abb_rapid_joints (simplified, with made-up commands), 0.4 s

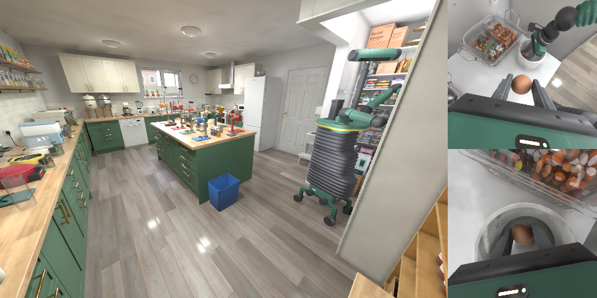R joints 19 92 54 67 112 -35 -17, 634 -38 887, 21 31 -93, 82 -57 0, 43. L joints 64 37 64 126 -12 16 130, 496 144 1156, 37 -44 -82, -77 -64 0, 44. Torso joints 829. Base. Camera 934 -1958 1530, -84 40 -36, 42 91 0
T_ROB_R: MoveAbsJ [19.5,92.0,53.6,66.6,111.7,-34.6,-17.0], v10, fine, tool0;
T_ROB_R: g_MoveTo 42.6;
T_ROB_L: MoveAbsJ [64.0,37.4,64.1,126.1,-11.6,16.5,129.5], v10, fine, tool0;
T_ROB_L: g_MoveTo 44.5;
Set_torso [828.6];
Set_base [0.0,0.0,0.0];

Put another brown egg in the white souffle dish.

T_ROB_R: MoveAbsJ [19.1,93.0,53.9,65.3,111.7,-34.8,-18.2], v20, fine, tool0;
T_ROB_R: g_MoveTo 39.5;
T_ROB_L: MoveAbsJ [63.6,37.6,63.8,125.7,-11.7,16.7,129.6], v10, fine, tool0;
T_ROB_L: g_MoveTo 42.8;
Set_base [-0.1,-0.1,0.0];
